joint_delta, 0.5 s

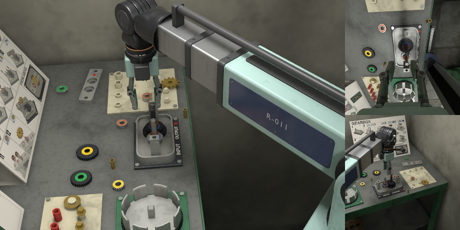R joints 15 92 71 70 0 -92 38, 632 -154 140, 0 0 -100, -79 -61 0, 40. Torso joints 715. Base. Camera -43 654 934, 47 -63 -62, -83 -56 -5

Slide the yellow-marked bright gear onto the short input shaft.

R384465482482500534616500 B500500500
